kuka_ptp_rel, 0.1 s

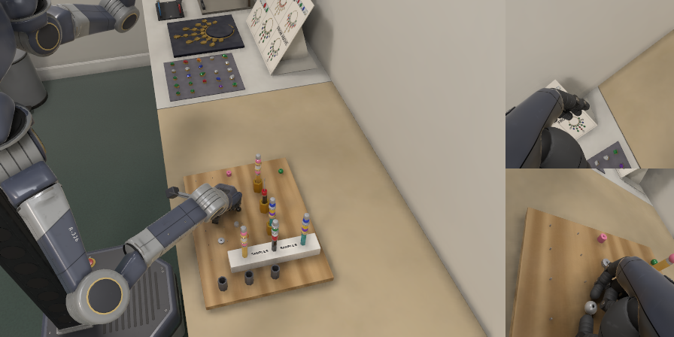R joints 59 51 -102 89 72 -46 -32, 452 -112 17, -2 4 -100, 50 86 3, 12, tips 17 28 107, 17 67 108, 7 43 74, -10 41 66, -22 39 59. L joints 47 77 -28 93 52 -115 13, 505 338 417, 0 0 -100, -100 0 0, 96, tips 15 12 123, 21 -106 124, 4 -106 125, -13 -107 122, -28 -104 102. Torso joints 627. Base. Camera 390 -814 974, 15 65 -74, 97 -23 -1

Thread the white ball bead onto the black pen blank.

R: PTP_REL {A1 -0.05, A2 0.01, A3 0.04, A4 -0.07, A5 0.06, A6 -0.01, A7 -0.04}
L: PTP_REL {A1 -0.03, A2 0.02, A3 -0.03, A4 -0.07, A5 -0.03, A6 0.04, A7 -0.01}
